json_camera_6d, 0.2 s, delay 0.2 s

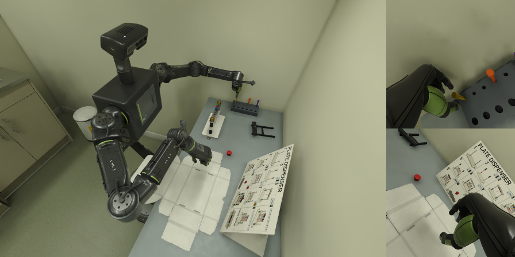R 41 155 859, -1 70 72, 100 0 2, 28, tips 15 17 124, 15 76 125, 6 43 74, -10 40 66, -21 39 59. L 332 -255 1357, -1 70 72, -35 67 -66, 14, tips 15 -26 124, 15 -68 126, 6 -44 75, -10 -40 66, -22 -39 59. Base. Camera 897, 1 -70 -72
{"right": {"position": [0.041, 0.155, 0.859], "rotation": [-0.013, -0.719, 0.695, 1.000, 0.000, 0.019], "gripper": 0.028, "thumb": [0.015, 0.017, 0.124], "index": [0.015, 0.076, 0.125], "middle": [0.006, 0.043, 0.074], "ring": [-0.010, 0.040, 0.066], "little": [-0.021, 0.039, 0.059]}, "left": {"position": [0.332, -0.255, 1.357], "rotation": [0.938, 0.256, -0.233, -0.346, 0.671, -0.656], "gripper": 0.014, "thumb": [0.015, -0.026, 0.124], "index": [0.015, -0.068, 0.126], "middle": [0.006, -0.044, 0.075], "ring": [-0.010, -0.040, 0.066], "little": [-0.022, -0.039, 0.059]}, "base": [0.000, 0.000, 0.000]}

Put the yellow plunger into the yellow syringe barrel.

{"right": {"position": [0.041, 0.155, 0.859], "rotation": [-0.013, -0.720, 0.694, 1.000, 0.000, 0.019], "gripper": 0.027, "thumb": [0.015, 0.016, 0.124], "index": [0.015, 0.077, 0.125], "middle": [0.006, 0.043, 0.074], "ring": [-0.010, 0.040, 0.066], "little": [-0.021, 0.039, 0.059]}, "left": {"position": [0.332, -0.249, 1.364], "rotation": [0.938, 0.256, -0.233, -0.346, 0.671, -0.655], "gripper": 0.004, "thumb": [0.015, -0.032, 0.124], "index": [0.016, -0.057, 0.126], "middle": [0.006, -0.044, 0.075], "ring": [-0.010, -0.040, 0.066], "little": [-0.021, -0.039, 0.059]}, "base": [0.000, 0.000, 0.000]}
